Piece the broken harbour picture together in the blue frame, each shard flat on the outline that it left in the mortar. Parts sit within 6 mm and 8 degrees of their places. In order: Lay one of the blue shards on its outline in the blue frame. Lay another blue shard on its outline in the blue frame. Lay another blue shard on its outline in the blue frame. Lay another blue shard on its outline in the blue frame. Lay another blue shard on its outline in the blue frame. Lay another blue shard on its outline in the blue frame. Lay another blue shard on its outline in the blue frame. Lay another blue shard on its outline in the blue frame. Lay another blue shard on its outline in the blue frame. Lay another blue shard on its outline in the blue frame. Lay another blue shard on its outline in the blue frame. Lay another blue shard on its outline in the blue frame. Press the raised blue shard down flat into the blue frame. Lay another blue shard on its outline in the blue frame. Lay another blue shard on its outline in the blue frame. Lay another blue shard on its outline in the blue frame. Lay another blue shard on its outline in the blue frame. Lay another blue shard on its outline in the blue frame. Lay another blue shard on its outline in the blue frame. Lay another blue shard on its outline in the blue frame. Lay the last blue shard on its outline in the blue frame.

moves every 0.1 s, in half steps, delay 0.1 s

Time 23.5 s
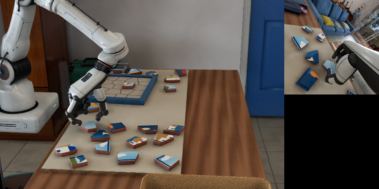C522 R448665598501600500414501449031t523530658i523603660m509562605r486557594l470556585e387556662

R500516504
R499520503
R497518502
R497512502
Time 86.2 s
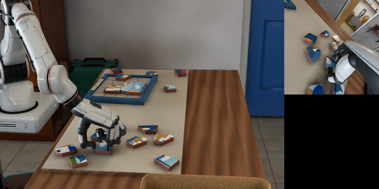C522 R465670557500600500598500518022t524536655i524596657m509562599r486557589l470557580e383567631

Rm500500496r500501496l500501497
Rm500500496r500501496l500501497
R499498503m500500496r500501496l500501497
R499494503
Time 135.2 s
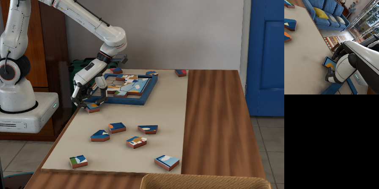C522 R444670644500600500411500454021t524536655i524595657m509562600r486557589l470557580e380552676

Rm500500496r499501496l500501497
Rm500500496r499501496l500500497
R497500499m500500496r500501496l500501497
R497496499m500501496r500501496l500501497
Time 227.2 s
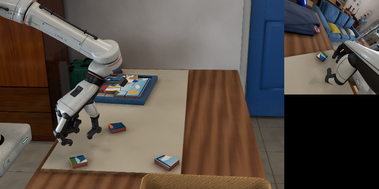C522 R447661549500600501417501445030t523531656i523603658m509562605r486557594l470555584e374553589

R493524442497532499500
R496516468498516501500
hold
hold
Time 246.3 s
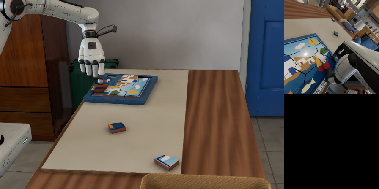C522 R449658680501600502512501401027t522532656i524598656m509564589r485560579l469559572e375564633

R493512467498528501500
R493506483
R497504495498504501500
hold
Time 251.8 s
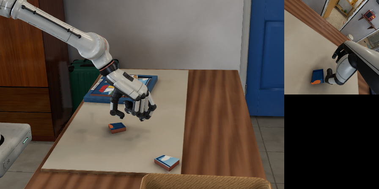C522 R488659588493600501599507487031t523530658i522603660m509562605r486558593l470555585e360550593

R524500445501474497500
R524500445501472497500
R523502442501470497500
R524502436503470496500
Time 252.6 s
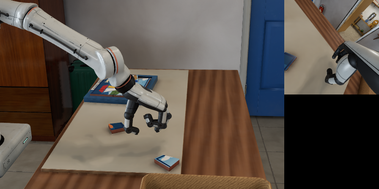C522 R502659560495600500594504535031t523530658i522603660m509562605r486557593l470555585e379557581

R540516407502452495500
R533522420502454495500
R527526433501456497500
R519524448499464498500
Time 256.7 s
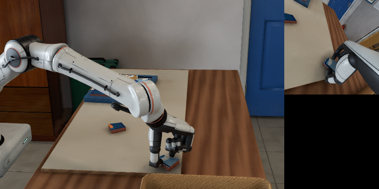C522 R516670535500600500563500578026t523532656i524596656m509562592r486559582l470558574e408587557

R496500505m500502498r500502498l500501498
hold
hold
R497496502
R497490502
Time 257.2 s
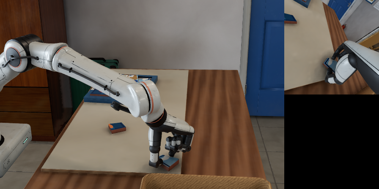C522 R516670535500600500563500578027t523532656i524596656m509564590r486560580l469559572e407586557

R497478502
R495462503
R495428503
R495404503
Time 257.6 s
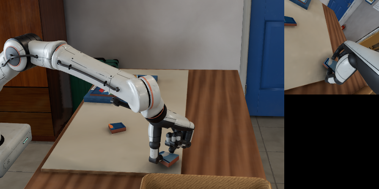C522 R516665535500600500563500578027t523532656i524596656m509564590r486560580l469559572e407585557

R494430501
hold
R497504502
hold
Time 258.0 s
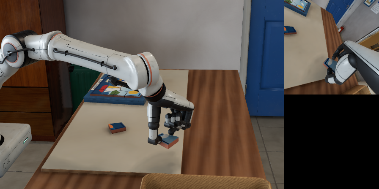C522 R516651535500600500563500578027t523532656i524596656m509564590r486560580l469559572e406583558

hold
hold
hold
B500505500
B500515500
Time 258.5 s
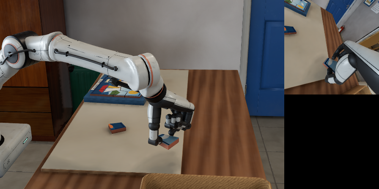C522 R516652535500600500563500578027t523532656i524596656m509564590r486560580l469559572e406584558

B500526500
B500536500
B500544500
B500552499
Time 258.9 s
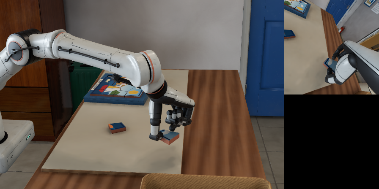C522 R517652545500600500563500578027t523532656i524596656m509564590r486560580l469559572e407584568

B500558499
B500563500
B500565500
B500567499
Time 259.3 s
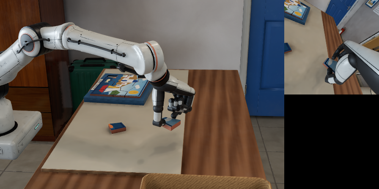C522 R520652570500600500563500578027t523532656i524596656m509564590r486560580l469559572e410584592

B501566499
B501564500
B500561500
B500554500
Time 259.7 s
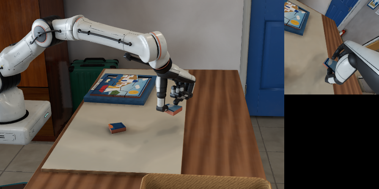C522 R524652598500600500563500578027t523532656i524596656m509564590r486560580l469559572e414584621

B500548500
B500539500
R495502498502500499500 B500530500
B500520500
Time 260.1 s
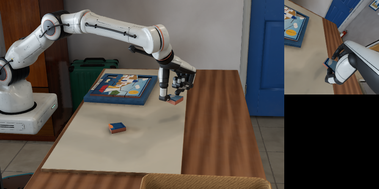C522 R526652620500600500563500578027t523532656i524596656m509564590r486560580l469559572e416584642

B500509500
hold
hold
hold
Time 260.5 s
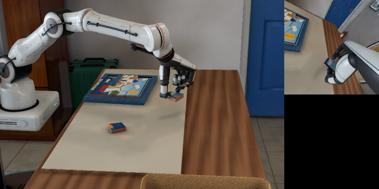C522 R527652625500600500563500578027t523532656i524596656m509564590r486560580l469559572e417584647

hold
R493500516501514502500
R490500531500530504500
R483496553498542508500
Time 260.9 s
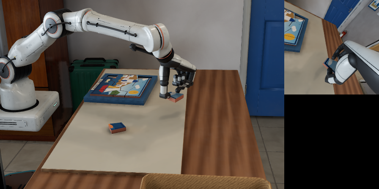C522 R527652625499600501566500575027t523532656i524596656m509564590r486560580l469559572e416582648

R479496569498550513500
R478496576496552514500
R478496576493552513500
R479496573493550508500
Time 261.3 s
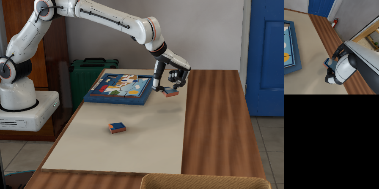C522 R523651639490600502588508547027t523532656i524596656m509564590r486560580l469559572e406568660

R481496568493546508500
R480496564493542508500
R481498561492540507500t500515494m500500499
R482498558491540505500
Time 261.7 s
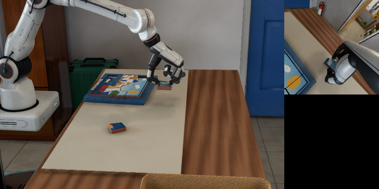C522 R518651654483599502598516513027t523532656i524596656m509564590r486560580l469559572e396559671

R484498557491540505500
R483500555493538504500
R482500558492540502500
R481500561490542503500
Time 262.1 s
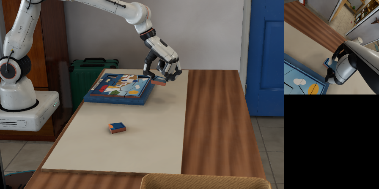C522 R515650666481598502596519482027t523532656i524596656m509564589r486560580l469559572e390556679

R479500564490544503500
R477502570491548500500
R476502573489550497500
R475502575488552495500
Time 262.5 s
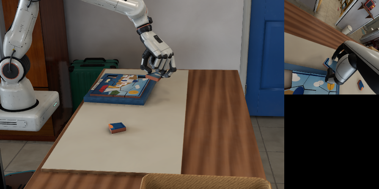C522 R510650680481598502584517449027t523532656i524596656m509564589r486560580l469559572e388554685

R473504575490554494500
R473506575492554493500
R474506576492554493500
R474512576493552492500
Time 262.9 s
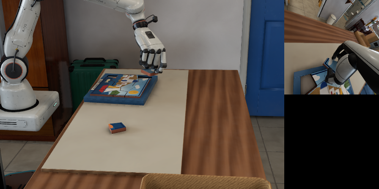C522 R505651697489599501558508419027t523532656i524596656m509564589r486560580l469559572e389556693

R473522575495554491500
R473532567498554492500
R478538556499552494500
R483536539500540496500
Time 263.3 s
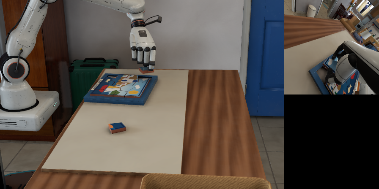C522 R501654712497600500522500402027t523532656i524596656m509564589r486560580l469559572e396560702

R488530523501526497500
R491518509
R495506503503504501500
hold
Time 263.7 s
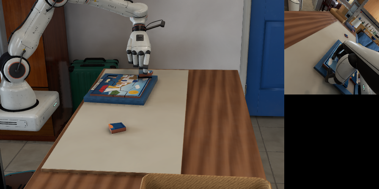C522 R499661719501600499500499400027t523532656i524596656m509564589r486560580l469559572e402565707

hold
hold
hold
R495502496
R497502495
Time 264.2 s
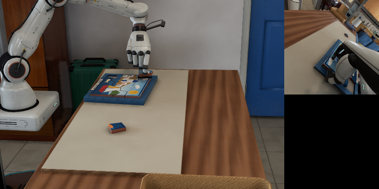C522 R499660719501600500500500400027t523532656i524596656m509564589r486560580l469559572e402565707

hold
hold
R496500497
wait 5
R496500497
R493502492
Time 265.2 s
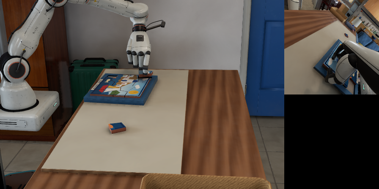C522 R499661718501600500500500400027t523532656i524596656m509564589r486560580l469559572e402565706

R493502488500498500500
R493502488
R493504488
R493504488
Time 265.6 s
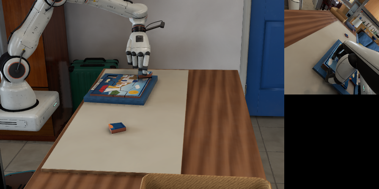C522 R498661717500600500501500400027t523532656i524596656m509564589r486560580l469559572e401564706

R493502488499500498500
R492504490
R495508496
R497510499
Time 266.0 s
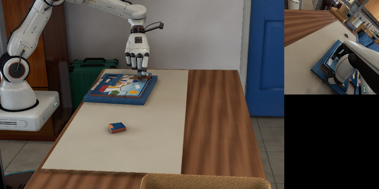C522 R497662714501600499501499400027t523532656i524596656m509564589r486560580l469559572e400563705

R496510497
R494514497
R497500499
hold
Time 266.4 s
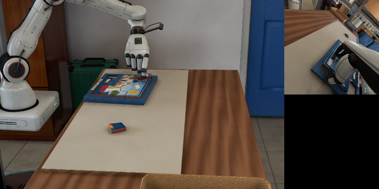C522 R497663714502600499501499400027t523531655i524595656m509564589r486560580l469559572e400563705

hold
hold
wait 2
R499500498
hold
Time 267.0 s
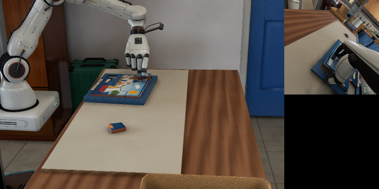C522 R497663714501600499501499400027t522531655i524595656m509564589r486560580l469559572e400563705

hold
hold
R496496497
R496492497
R497488499
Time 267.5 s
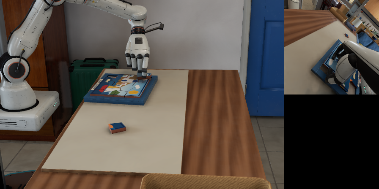C522 R497662714501600499501499400027t522531655i524595656m509564589r486560580l469559572e400563705

R498488501
R499492507501500502500
R499498514
R500500516
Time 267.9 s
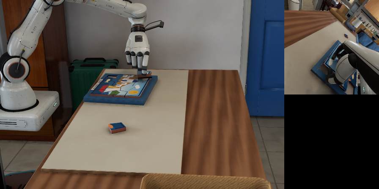C522 R498660715501600500501500400027t522532655i524595656m509564589r486560580l469559572e400563705

R500500512
R498502505
R498502501503500501500
hold
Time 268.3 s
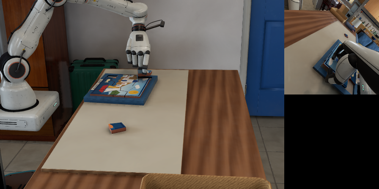C522 R498660718500600499501499400027t522531655i524595656m509564589r486560580l469559572e401564706

hold
R497498499
hold
hold
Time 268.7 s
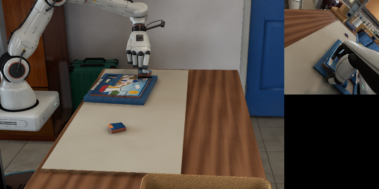C522 R498660718500600501501501400027t522532655i524595656m509564589r486560580l469559572e401564706

hold
R497502499499500498500
R498506501497502495500t501515496
R497510502499502494500
R497512502500500496500
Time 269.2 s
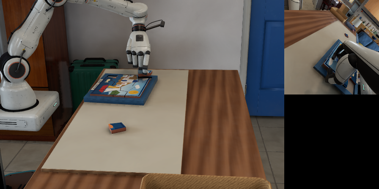C522 R498661718501600500500500400027t522531655i524595656m509564589r486560580l469559572e401564707

R497510499
R496510497
R495510496
R495508496
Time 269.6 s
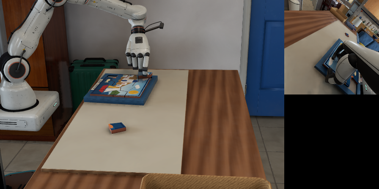C522 R498663719503600499500499400027t522531655i524595656m509564589r486560580l469559572e401564707

R496504497
R496502497
R495504498
hold
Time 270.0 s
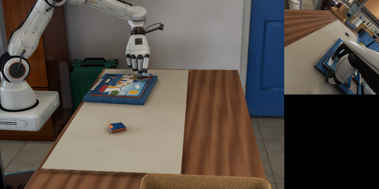C522 R498664718503600499500499400027t522531655i524595656m509564589r486560580l469559572e401565707

R497502499
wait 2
Rt501514496
Rt500507498i501493497
Rt500499500i500501500
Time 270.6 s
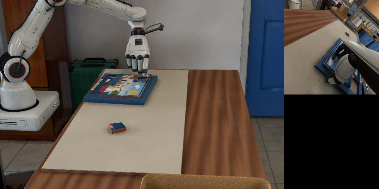C522 R498665718503600499500499400027t522531656i524595656m509564589r486560580l469559572e401565707

hold
Rt500498500i500502500
Rt499496503i499506501m500499504r500499502l500499502
Rt499498503i498507503m500499508r500496505l501496504
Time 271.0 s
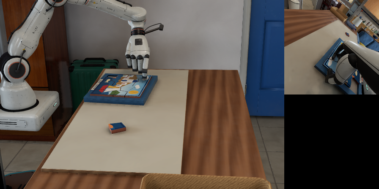C522 R498665718503600499500499400029t522530656i524596656m509564589r486560580l469559572e401565707

Rt500500502i499506503m500499508r500498508l500499506
Rm500500509r500499505l501499504
R496498497m500499508r500500503l500501505
R496496497i499501501m500499507r500500503
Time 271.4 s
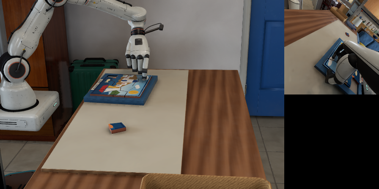C522 R498665719503600499500499400032t522529658i523602659m509563600r486558587l469557578e401565707

R497492499r500500503l500500504
R497486499r500500503
R494482490500510500500r500500503
R493484474500524500500r500500503l501499501
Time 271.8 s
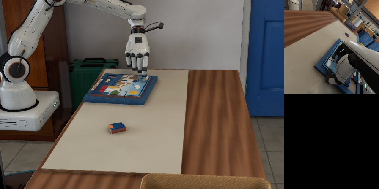C522 R498662718503600499499499400032t522529658i522603660m509562605r486557591l469557583e401564707

R488488449500538500500l501499501
R482490426500548500500l501499501
R478492411501554502500t500501500r500500501l501499501
R479496409501558502500
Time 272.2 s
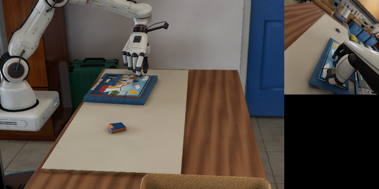C522 R495659706503600499469500405032t522529658i522603660m509562605r486557593l470556584e403565703

R479498409501558502500
R477500410499558503500
R477502410499556503500
R476504408500556500500
